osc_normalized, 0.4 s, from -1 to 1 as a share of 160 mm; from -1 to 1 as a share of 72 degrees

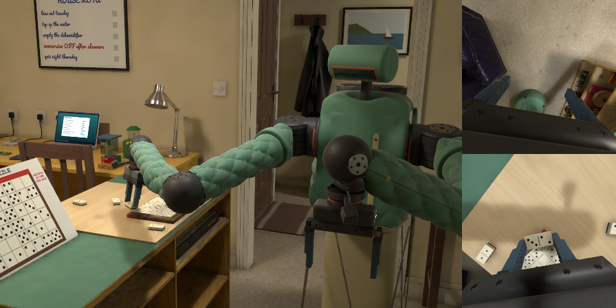R 270 -801 75, 18 -11 -98, -52 -86 0, 53. L 873 54 242, 0 0 -100, 0 -100 0, 110. Base. Camera 1747 164 652, -91 -35 -22, -36 93 1

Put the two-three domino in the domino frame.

[-0.588, 0.421, -0.014, 0.000, 0.002, 0.305, 0.18, -0.002, -0.001, 0.002, 0.000, 0.000, 0.000, -1.00, 0.000, 0.000, 0.000]
